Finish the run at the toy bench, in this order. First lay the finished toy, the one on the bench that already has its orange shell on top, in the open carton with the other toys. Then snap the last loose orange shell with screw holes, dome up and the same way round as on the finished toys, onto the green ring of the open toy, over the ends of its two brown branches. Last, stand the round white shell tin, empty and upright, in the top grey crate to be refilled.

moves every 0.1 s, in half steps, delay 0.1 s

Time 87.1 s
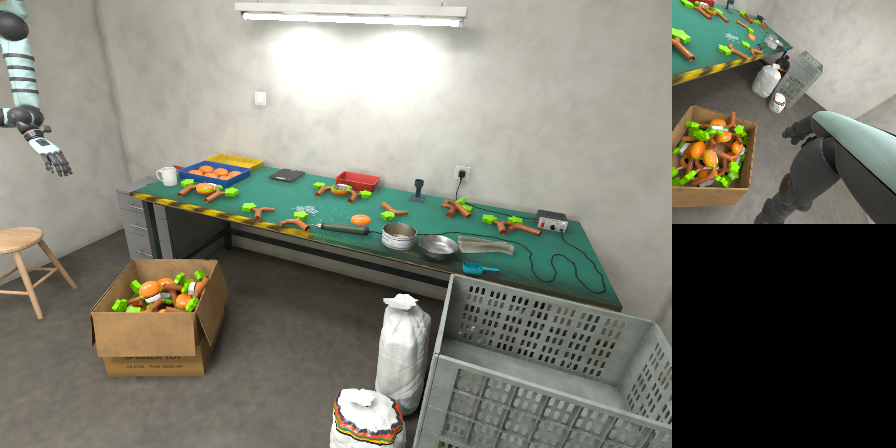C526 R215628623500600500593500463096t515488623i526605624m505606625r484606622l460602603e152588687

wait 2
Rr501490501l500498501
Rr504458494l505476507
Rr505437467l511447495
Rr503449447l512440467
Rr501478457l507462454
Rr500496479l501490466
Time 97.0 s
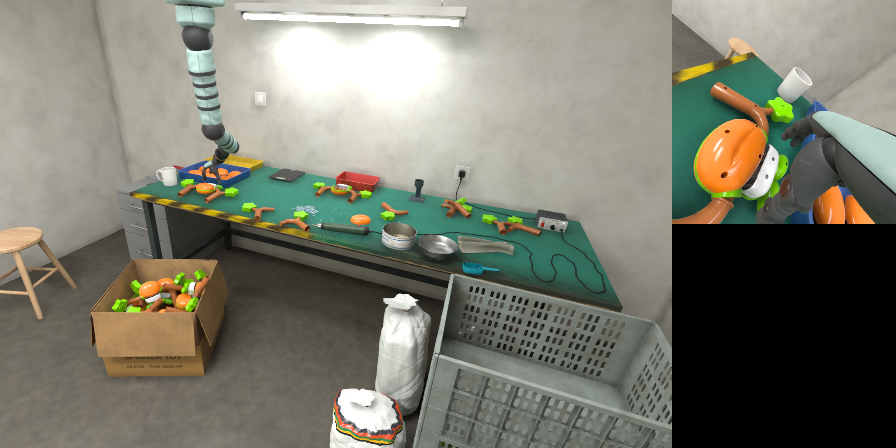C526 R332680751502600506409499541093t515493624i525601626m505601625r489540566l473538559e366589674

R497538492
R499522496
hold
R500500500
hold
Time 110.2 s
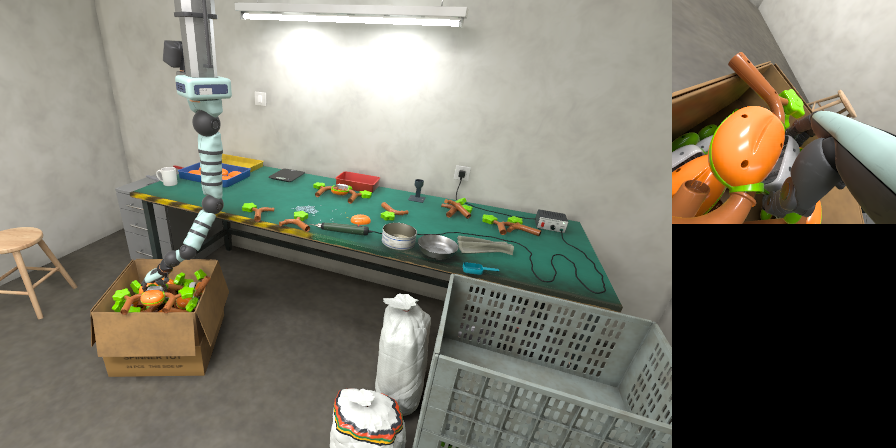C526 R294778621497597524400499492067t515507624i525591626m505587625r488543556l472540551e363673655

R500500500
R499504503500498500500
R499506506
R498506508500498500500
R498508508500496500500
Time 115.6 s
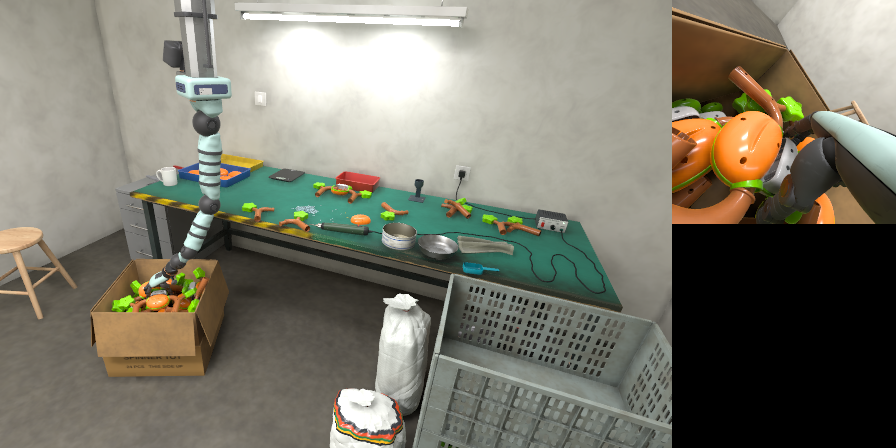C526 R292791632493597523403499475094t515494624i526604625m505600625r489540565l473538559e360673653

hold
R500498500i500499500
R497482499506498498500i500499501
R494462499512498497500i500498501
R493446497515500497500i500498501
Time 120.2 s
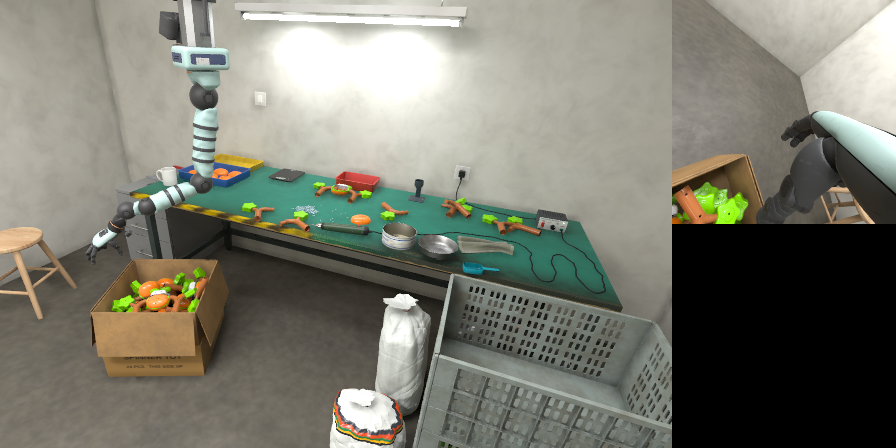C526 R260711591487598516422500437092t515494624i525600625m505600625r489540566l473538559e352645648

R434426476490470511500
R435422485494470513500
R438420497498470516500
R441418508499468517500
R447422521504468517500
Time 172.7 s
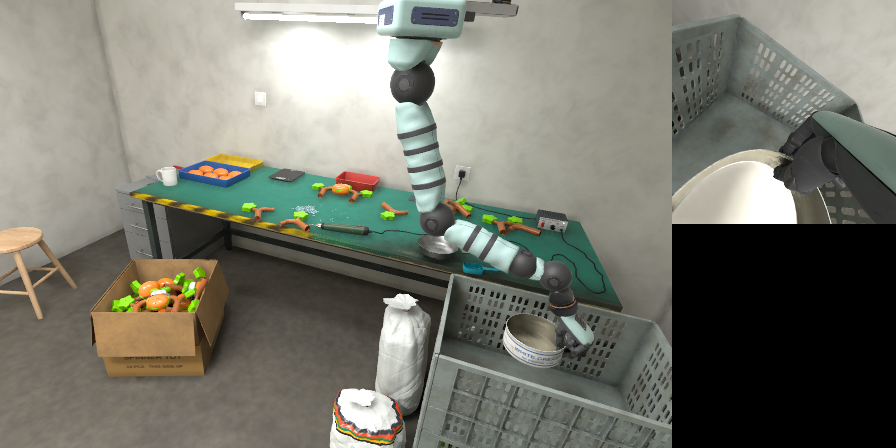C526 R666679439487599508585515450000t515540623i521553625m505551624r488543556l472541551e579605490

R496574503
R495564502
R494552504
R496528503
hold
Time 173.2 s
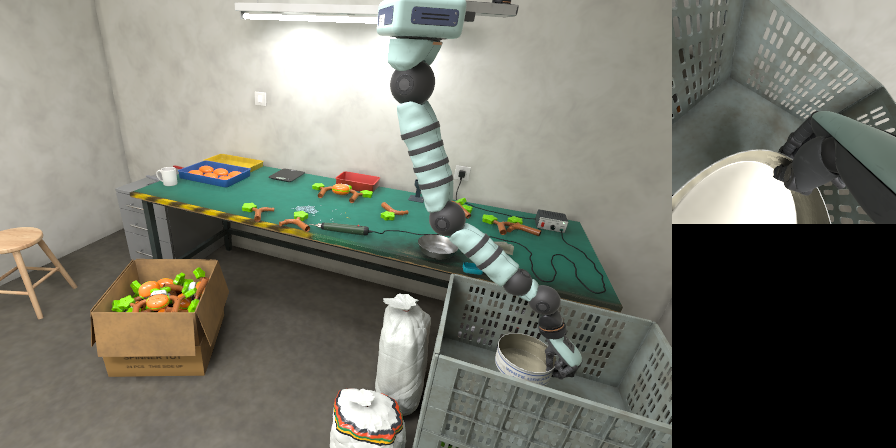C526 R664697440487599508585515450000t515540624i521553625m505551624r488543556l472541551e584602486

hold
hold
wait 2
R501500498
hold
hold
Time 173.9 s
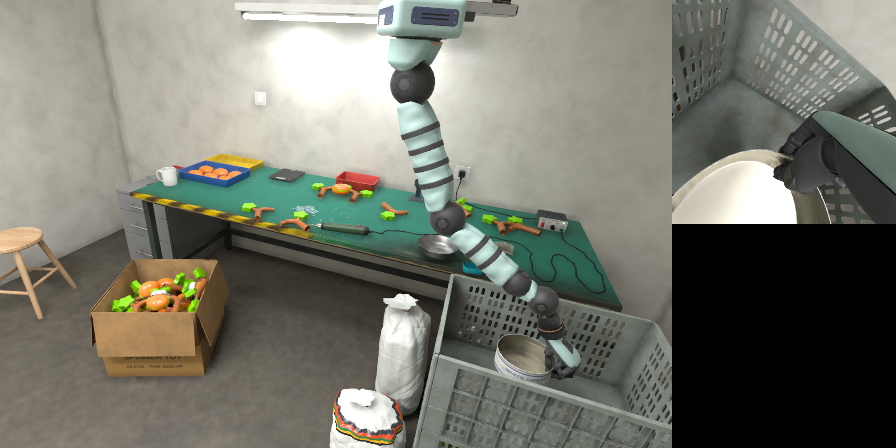C526 R664697440487599508585515450000t515540623i521553625m505551624r488543556l472541551e585602486

hold
R498500499
R498508499e500508500
R500520500e500522500
R502534501e500536500
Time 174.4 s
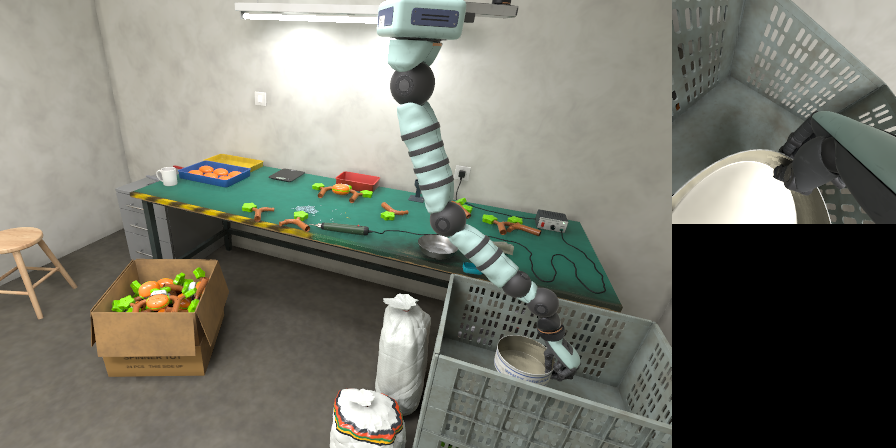C526 R664698440487599508585515450000t515540624i521553625m505551624r488543556l472541551e585602485

R500546500e503540499
R500552500e506538496
R501548498e506538496
R501542498e500542500
R500540500e497544501
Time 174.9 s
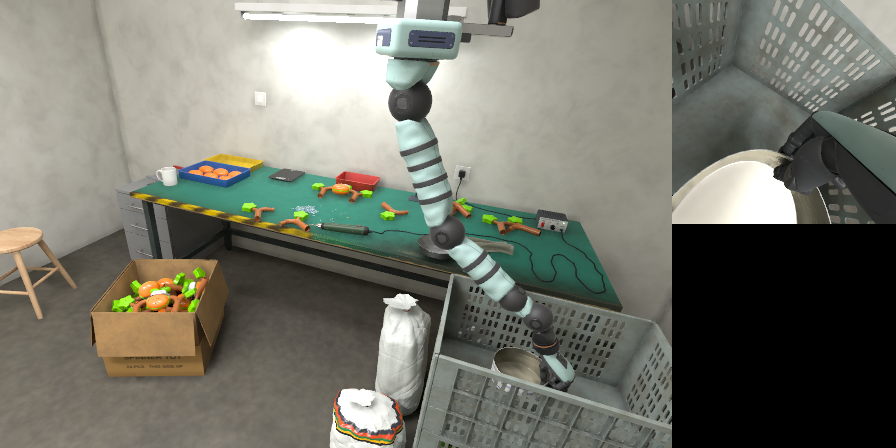C526 R664712440487599508585515450000t515540623i521553625m505551624r488543556l472541551e586615485

R499542502e499544502
R500542500e500542500
R500542500e500542500
R500538500e496544503
R500528500e490546506
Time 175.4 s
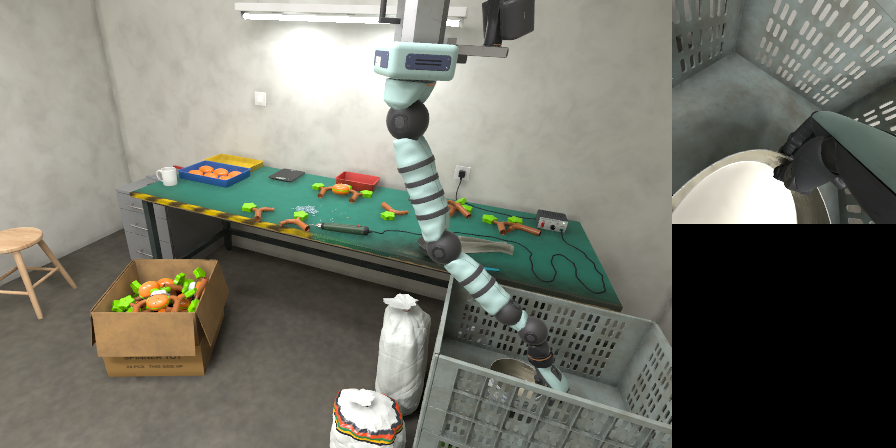C526 R664724440487599508585515450000t515540623i521553625m505551624r488543556l472541551e586627485

R500514500e494528504
hold
hold
hold
hold
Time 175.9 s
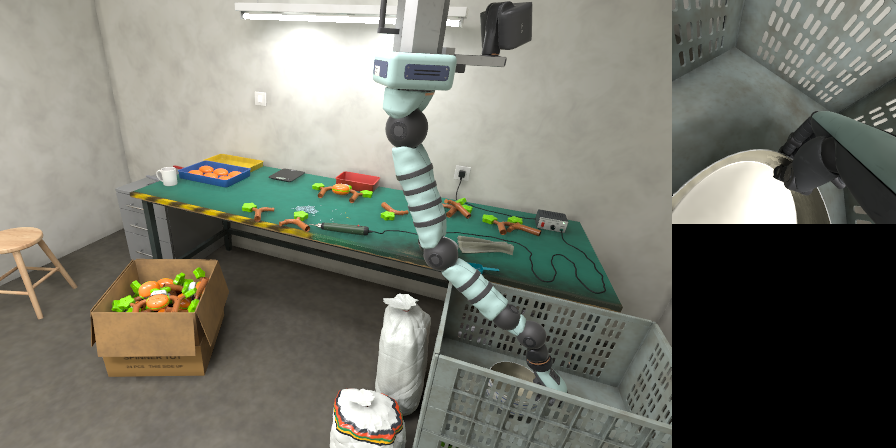C526 R664726440487599508585515450000t515540623i521553625m505551624r488543556l472541551e585631486

R500502500
R500504500
R500508500
R500510500
R500510500
R499510502
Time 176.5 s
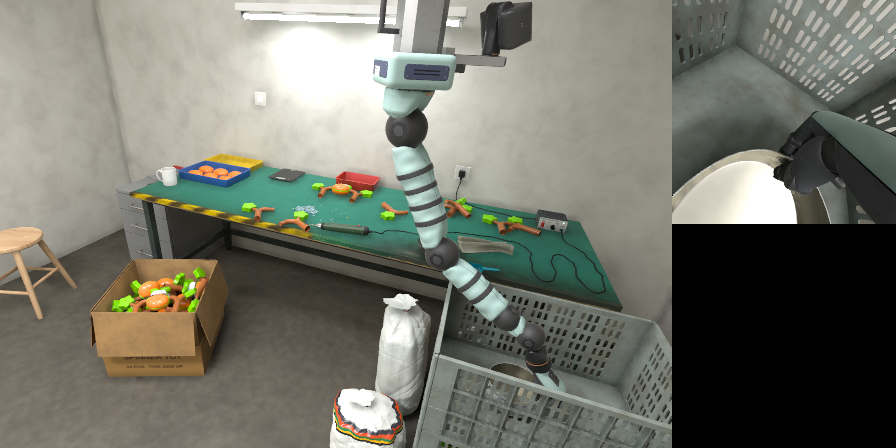C526 R664727440487599508585515450000t515540623i521553625m505551624r488543556l472541551e586630485

R500510500
R500510500
R501510498
R500510500
R500510500
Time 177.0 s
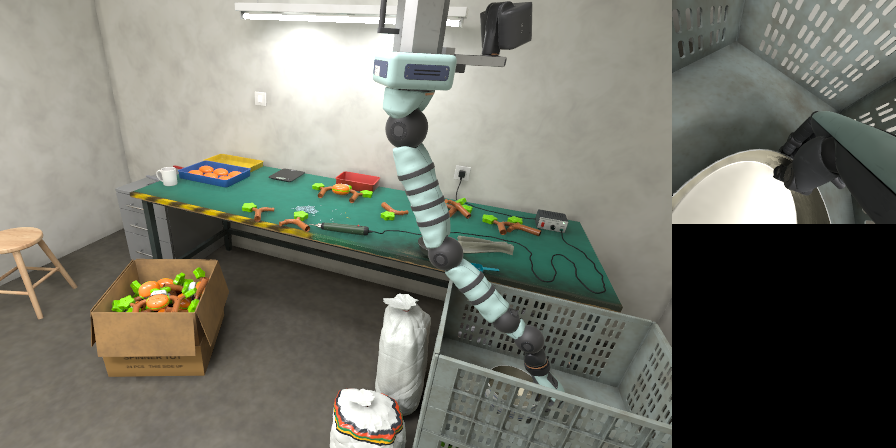C526 R664730440487599508585515450000t515540623i521553625m505551624r488543556l472541551e588629483

R499510502
R499510502
R499500502
hold
R497500501
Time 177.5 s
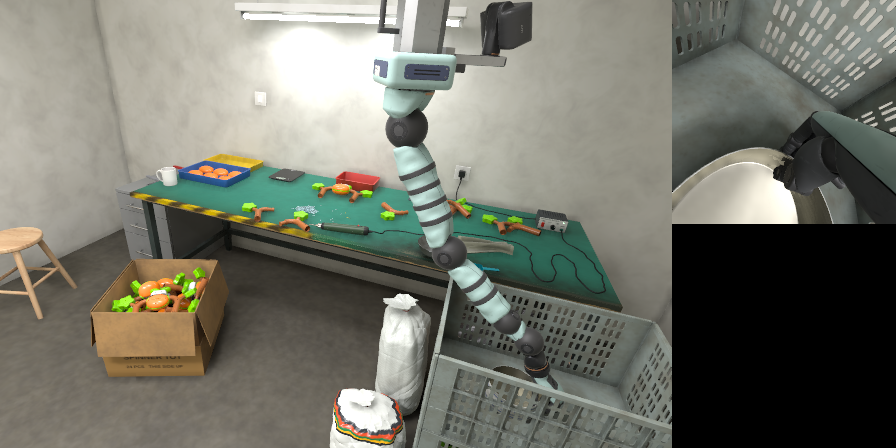C526 R664731440487599508585515450000t515540624i521552625m505551623r488543556l472541551e589628483

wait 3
R500500500t502519492i499489495m500492496
Rt500503499i500498499m500499499
Rt500499500i500501500m500501500
hold
Rt500500499i500501500m500501500
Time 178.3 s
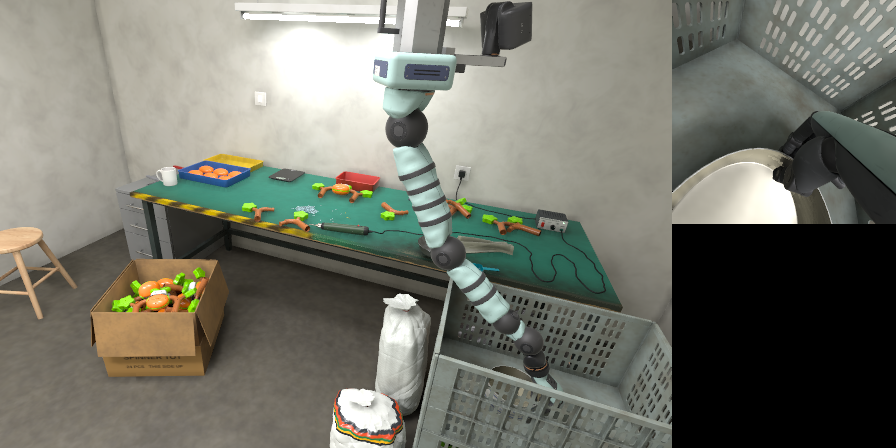C526 R664731440487599508585515450001t515537624i521554625m505552623r488543556l472541551e589628483

Rt500500499m500501500
Rt500497500i500504500m500504500
Rt500492501i501510500m500510501r500498504l500498503
Rt500489501i501512500m500513502r500497506l501497505
Rt500492500r500497507l501498506
Rt500496500r500499505l500499505
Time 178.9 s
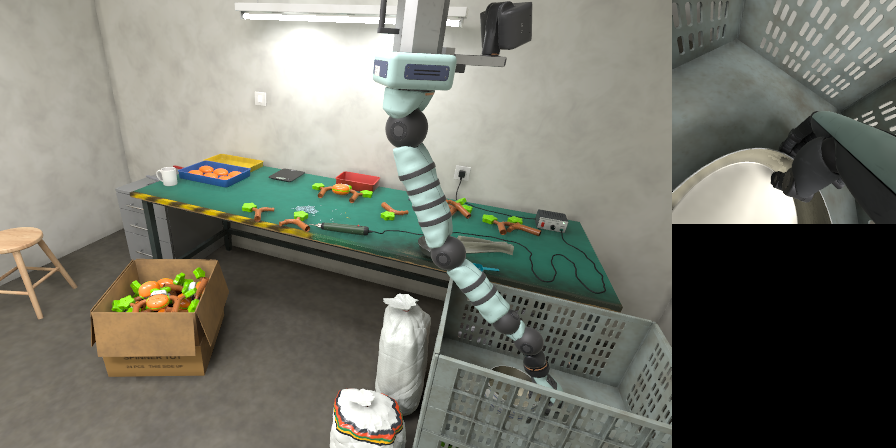C526 R664731440487599508585515450021t515528624i522565625m505564625r489541561l473538554e589628483

Rm500502500r500500504l500500504
hold
hold
Rr500500501
hold
R500498500
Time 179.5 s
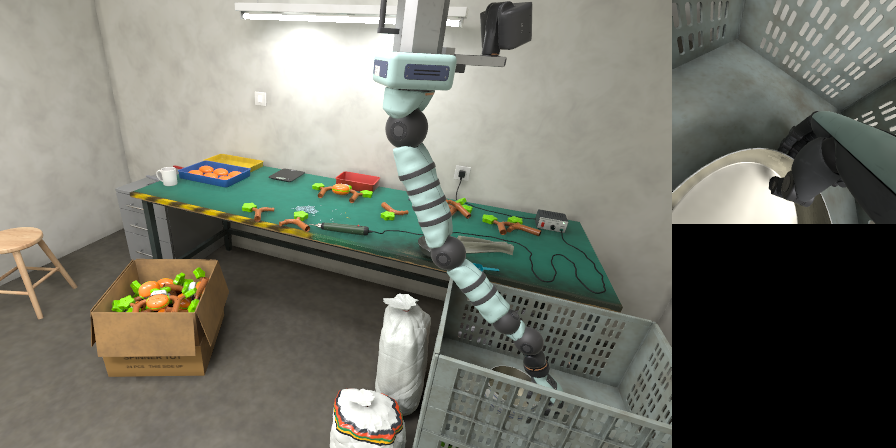C526 R664731440487599508585515450026t515526624i522567625m505567625r489540566l473538559e589628483

hold
hold
hold
R500494500
R503478499
R503462499
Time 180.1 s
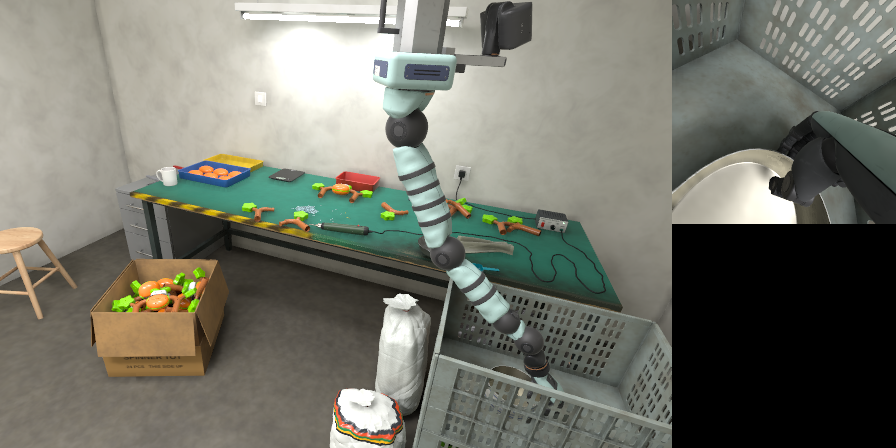C526 R664730440487599508585515450026t515526624i522567625m505567625r489540566l473538559e588629483

R505446498499500497500
R506430496497500496500
R506414496498500495500
R505402498497500492500
R504396497495500491500
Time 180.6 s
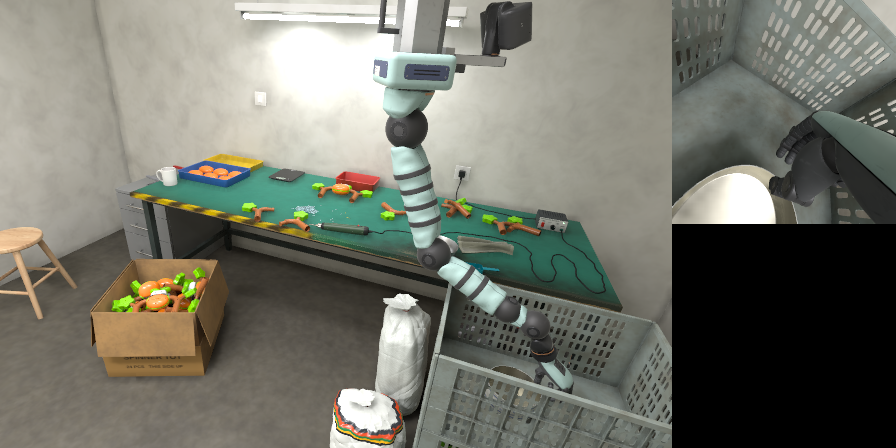C526 R666711439491599506586511449026t515526624i522567625m505567625r489540566l473538559e577634490

R502394501494500490500
R499390502493500488500
R494390504491500487500
R491392505492500485500
R493394505491500482500
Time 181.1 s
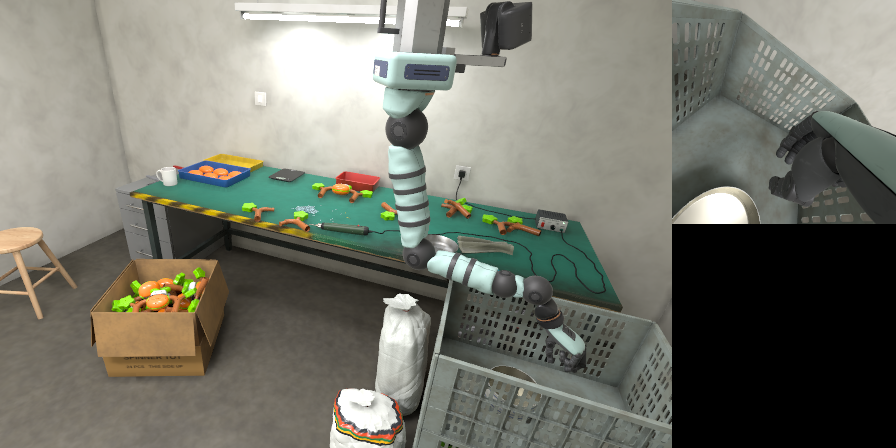C526 R666681439502600499586497449026t515526624i522567625m505567625r489540566l473538559e569637496

R491398505489500481500
R490406506489500481500
R491418505488500483500
R495438502491500487500
R499470502
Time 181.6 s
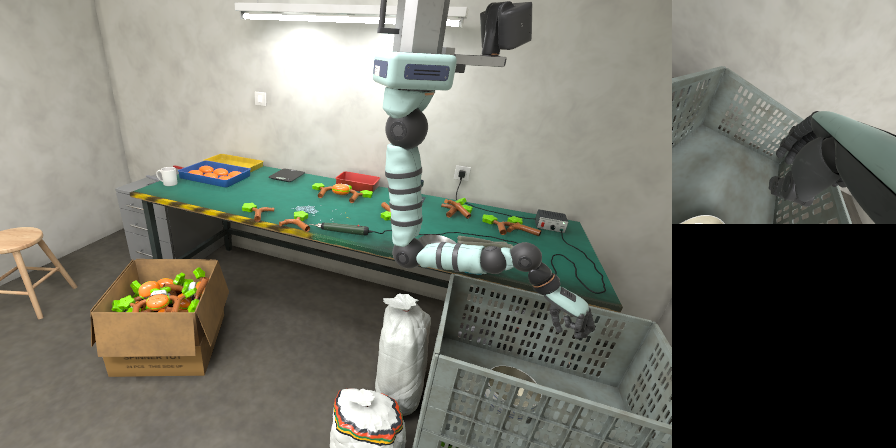C526 R664655440519597488584477450026t515526624i522567625m505567625r489540566l473538559e563638499

hold
hold
hold
hold
hold
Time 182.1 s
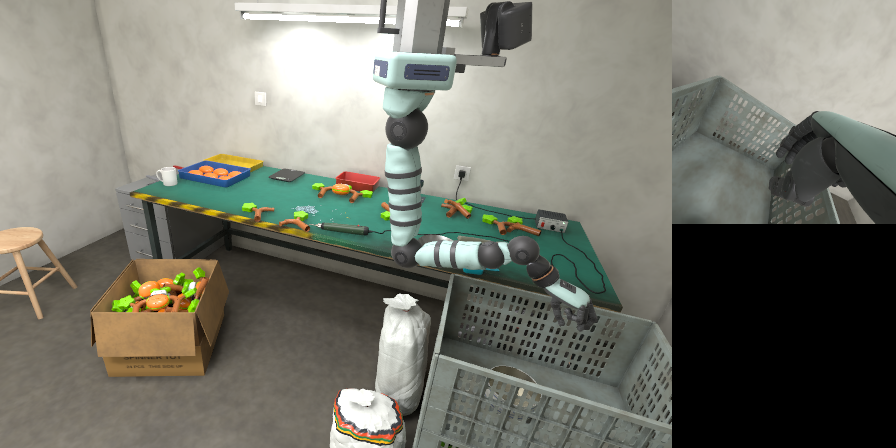C526 R664653441521597488584476451026t515526624i522567625m505567625r489540566l473538559e563638499

hold
hold
hold
hold
hold
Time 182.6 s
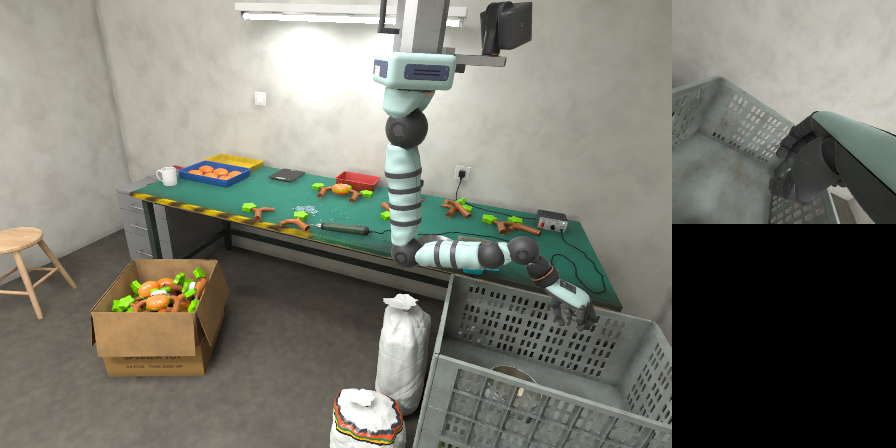C526 R664653441521597488584476450026t515526624i522567625m505567625r489540566l473538559e563638499

done
